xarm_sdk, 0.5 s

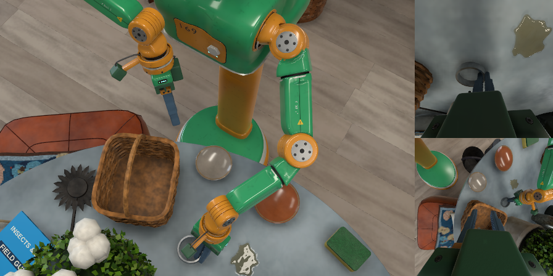R 291 33 252, 20 32 -93, 65 67 37, 31. L 495 233 19, 35 -3 -93, 11 99 1, 3. Camera 599 330 1122, -32 -21 -92, -55 84 -1
right.set_servo_cartesian([290.6, 33.1, 251.9, 158.4, -4.1, 137.5])
right.set_gripper_position(334)
left.set_servo_cartesian([495.0, 232.6, 19.1, 179.4, 20.8, 173.2])
left.set_gripper_position(37)

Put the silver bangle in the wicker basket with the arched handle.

right.set_servo_cartesian([290.0, 40.3, 253.2, 159.5, -7.4, 132.5])
left.set_servo_cartesian([488.8, 231.7, 54.6, 178.9, 20.9, 166.9])
left.set_gripper_position(0)
